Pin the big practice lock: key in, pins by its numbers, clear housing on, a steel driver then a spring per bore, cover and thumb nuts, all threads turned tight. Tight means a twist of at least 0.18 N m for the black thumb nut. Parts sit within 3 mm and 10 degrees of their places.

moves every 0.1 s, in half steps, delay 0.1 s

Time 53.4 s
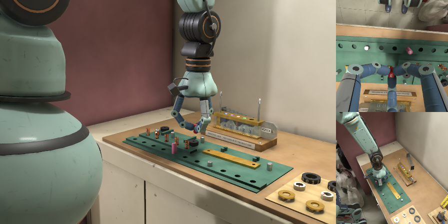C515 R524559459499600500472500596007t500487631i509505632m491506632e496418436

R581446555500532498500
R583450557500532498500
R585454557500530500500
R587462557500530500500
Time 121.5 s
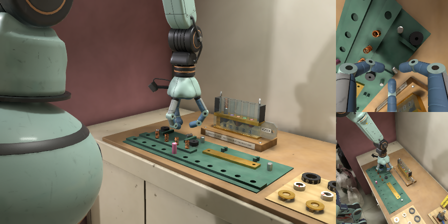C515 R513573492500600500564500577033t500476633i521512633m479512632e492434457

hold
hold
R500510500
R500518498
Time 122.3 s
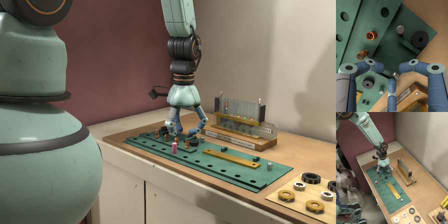C515 R513578492500600500566500575033t500476633i521512633m479512632e493438459

R496502506
R494502510m500500501
R494502512m500500502
R492504514
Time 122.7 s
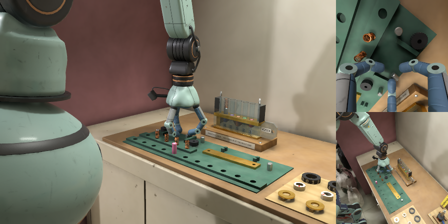C515 R513578494501600500566500575032t500476633i521512633m479512631e493438460

R492504514
R490504512m499501503
R490502512m498501503
R492504512
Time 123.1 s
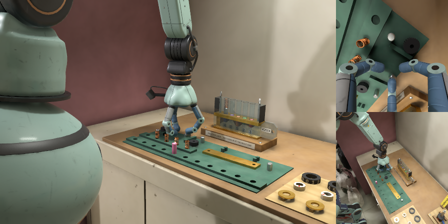C515 R511578496501600500566499575032t500476633i521512633m481512631e491439461

R492504512m497501503
R494504510
R496504506m497501503
R498500502
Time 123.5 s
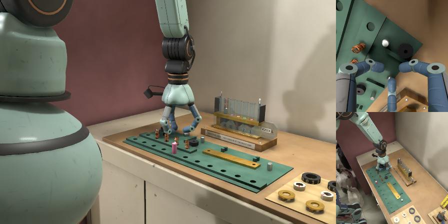C515 R509578499501600500566499575032t500476633i521512633m480511632e490439462

R498492500m497502503
R500484498
R510480492m500501500
R520484486m501499498
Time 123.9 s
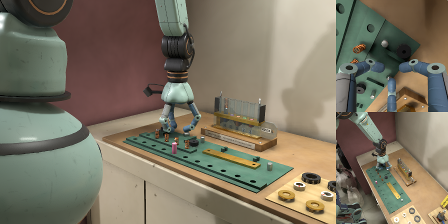C515 R509575499501600500566500575034t500476633i521512633m477513635e490437461

R522492484m502499498
R518498486
R512500492
hold
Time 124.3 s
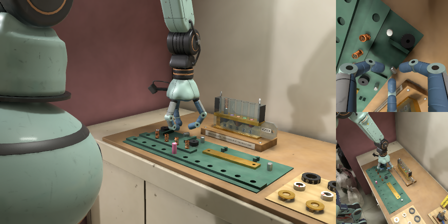C515 R514574496500600500566500575033t500476633i521512633m479512633e492436459

hold
hold
R500508500500496500500
R500518500500494502500
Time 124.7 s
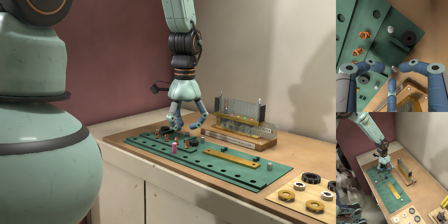C515 R514574496500600500565500576033t500476633i521512633m479512633e492437459

R500522500500494502500
R500522498500494500500
R500518498
R500516500
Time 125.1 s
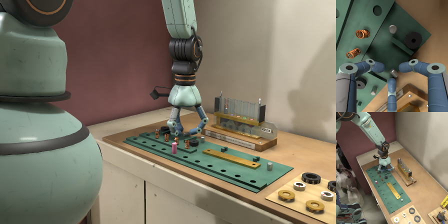C515 R514579495500600500562500579033t500476633i521512633m479512633e493440460

R500512500
R500508500
hold
hold
Rt500505500i496498500m504498500
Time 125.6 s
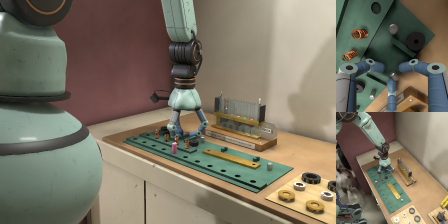C515 R514580496500600500562500578032t500476633i521512632m479512632e494441461

hold
Ri496498500m504498500
Rt500503500i496498500m504498500
Rt500503500i496498500m504498500
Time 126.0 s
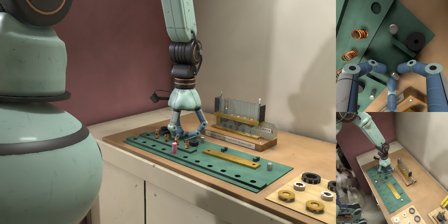C515 R514580496500600500562500578023t500480633i517510632m483510632e494441461

Rt500503500i496498500m504498500
Rt500504500i496498500m504498500
Rt500504500i496498500m504498500
Rt500504500i496498500m504498500
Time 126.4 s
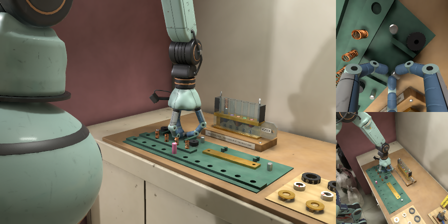C515 R514580495500600500562500578016t500484632i514508632m487508632e494441461

Rt500504500i500501500m499500500
Rt500504500i501501500
Rt500504500m499501500
Rt500504500
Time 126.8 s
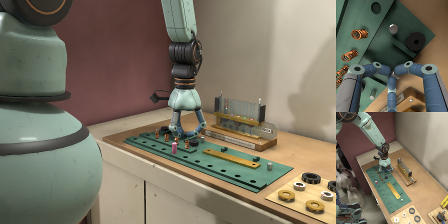C515 R514580496500600500562500579012t500489632i513507632m487508632e494441461

Rt500504501
Rt500504501
Rt500501500
Rt500501498i497498498m503498498
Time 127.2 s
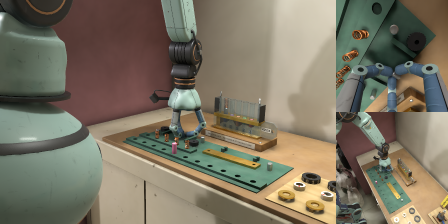C515 R514580495500600500562500578009t500494633i514508632m487508632e494441461

Rt500502498i495497497m505497497
Rt500502498
Ri495498498
Rt500502499m504498498
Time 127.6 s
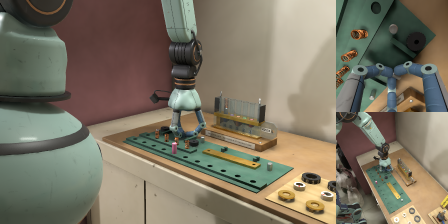C515 R514581496500600500562500578006t500494631i512506631m488507631e494442461

hold
hold
R500494500
R500484500
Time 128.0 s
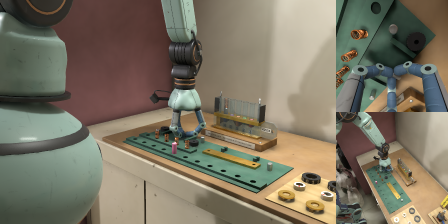C515 R514580495500600500562500578006t500494631i512506631m488506631e494441461

R500476500
R500474500
R500470500
R500468500
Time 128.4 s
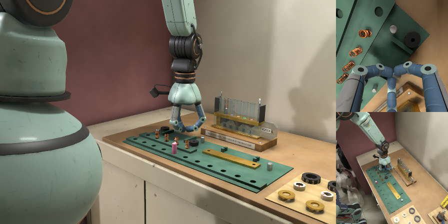C515 R514575495500600500562500578006t500494631i512506631m488506631e492437459

R500480500
hold
hold
R476490486490486504500
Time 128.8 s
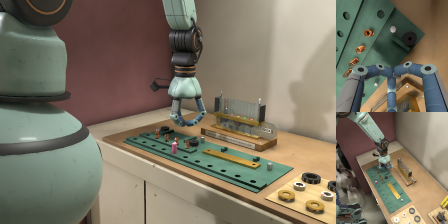C515 R514572495500600500562500578006t500494631i512506631m488506631e492435458

R451482469480474506500
R439482457474466506500
R439486451470462504500
R445490447466460503500
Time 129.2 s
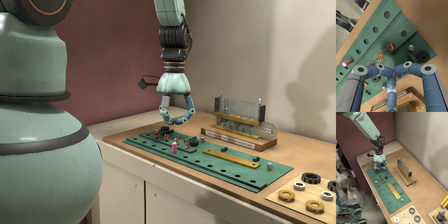C515 R502569486499598482542517589006t500494631i512506631m488506631e486432459

R447492443464456503500
R453494441462454501500
R463496441462452497500i496498497
R473496446464452495500
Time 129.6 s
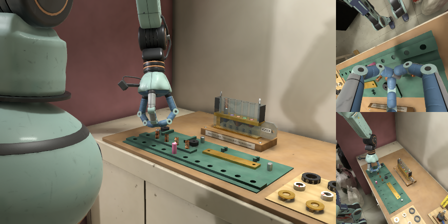C515 R494567475507591460514539591006t500494631i512506631m488506631e480432462

R481496452464452495500
R487498458464452493500i496498498
R493500466466450489500
R498500476468448487500
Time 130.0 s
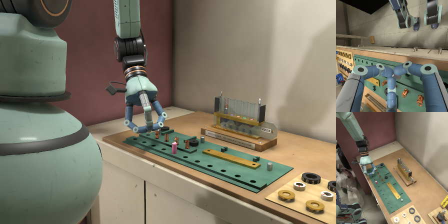C515 R491566463533576444482564575006t500494631i512506631m488506631e469437470

R502500484470448486500
R504500494472448486500
R504502504472448484500
R504502514474446482500
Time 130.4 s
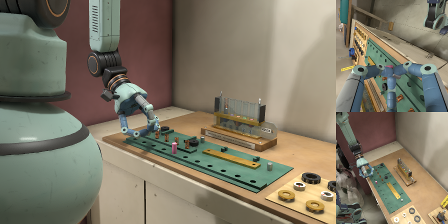C515 R492566461563558448466580549006t500494631i512506631m488506631e459445477

R500502524478446482500
R495504532482446482500
R489504540484446482500
R483506548484444482500
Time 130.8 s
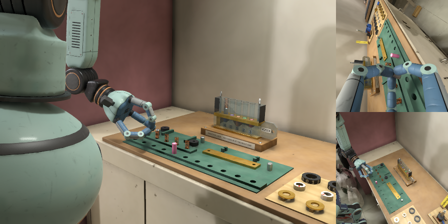C515 R492566469586542471464591522006t500494631i512506631m488506631e447454481

R475506552488444482500
R467508555490444482500
R459510557492444484500
R455516553494448486500
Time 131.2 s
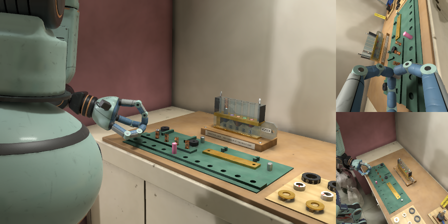C515 R487567480596529502471596503006t500494631i512506631m488506631e438461483

R455518543498456488500
R474512526500474494500
R492506508
hold
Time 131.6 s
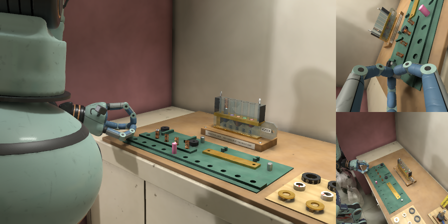C515 R479570488594523527478597494006t500494631i512506631m488506631e429470484

hold
R500510498500500498500
R498520498
R498522498498502498500
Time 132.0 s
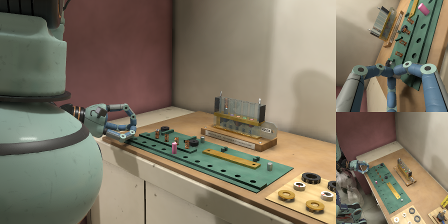C515 R479572488594522527478597494006t500494631i512506631m488506631e428473484

R500518498
R500514500500500500500m504499499
R500508500
Ri495499497
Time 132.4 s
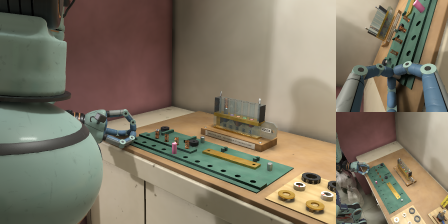C515 R479575488594522526479598494006t500494631i512506631m488506632e428476485

hold
Rm504500498
hold
Rt500501499i497499498m503500498
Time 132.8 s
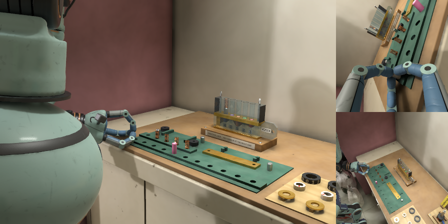C515 R479575488594522526479598494005t500494631i512506631m488506632e428476485

Ri499500500m501500500
Rt500499500i501501500m499501500
Rt500497500i503502500m497502500
Rt500495500i504503500m496503500
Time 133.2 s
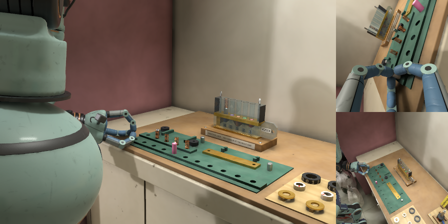C515 R479575488594522526479598494007t500493632i513506631m487506632e428476484

Rt500489500i507505500m494505500
Rt500491501i506504501m494506501
Ri505504502m494507501
Rt500498501i504504502
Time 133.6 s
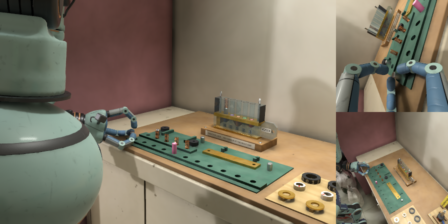C515 R479574488594522526478597494023t500483632i518509631m481508632e428475484

Ri504504502m497506501
Ri503504502
Ri503504502
Ri503505502m499505501
Rt500494500i509508502m494509501
R492500498i509509502m493509501
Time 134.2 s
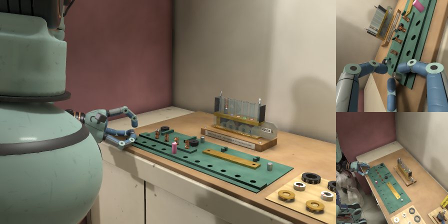C515 R479574488594523526478597495026t500482633i519510632m480510632e428475484

R484494496i510509502m493509500
R476490496i507507501m495507500
R476482494498502498500i502503500
R492462486496508502500i494496499m501499500
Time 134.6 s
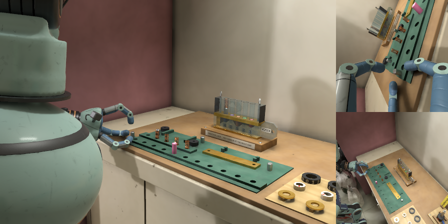C515 R475572487594523526478597494046t500476633i529519634m472520633e424473483

R512444474492518506500i492493499m506494500
R527444460486528512500i493494499m507493500
R531452451484536516500
R527460442482542522500
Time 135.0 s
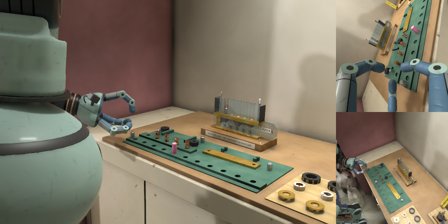C515 R479561478595532506469594490034t500476633i522513633m478513633e429455480

R521466436482546526500
R511472438485546532500
R501476444489546536500
R491482454495546540500
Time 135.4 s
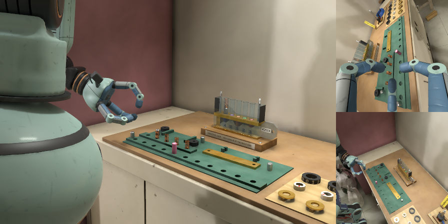C515 R481555464581551472445584494033t500476633i521513633m479513633e441438474

R483486464501546542500
R476490480505544542500
R472494494511540542500
R470500512519538542500
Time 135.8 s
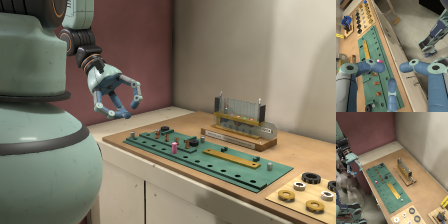C515 R476554459550573454424563517033t500476633i521513633m479513633e453425465

R474504526525536540500
R481510544531534537500
R489516558537532533500
R499520566540528527500
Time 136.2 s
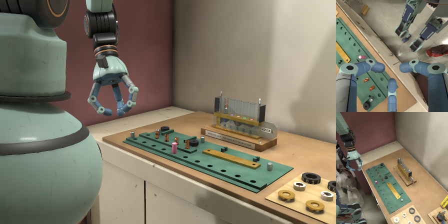C515 R470556467516592464419533548033t500476633i521513633m479513633e462418457

R511526568542526521500
R521532566540522513500
R527538558536518507500
R525550546528514504500
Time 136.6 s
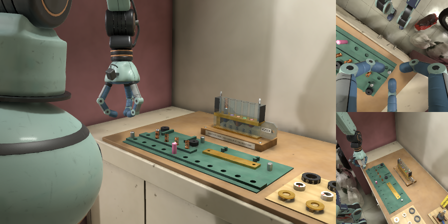C515 R474563483502600491426508567033t500476633i521513633m479513633e469420457

R519556532520510502500
R512538516
hold
R500500500502500500500
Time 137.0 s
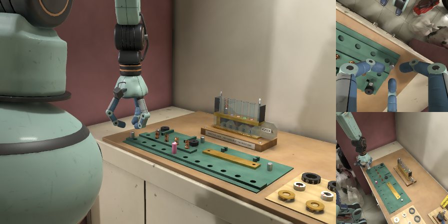C515 R476570487500600499429501570033t500476633i521513633m479513633e473426461

hold
hold
R500516500t500504500i496497500m504497500
R500532500
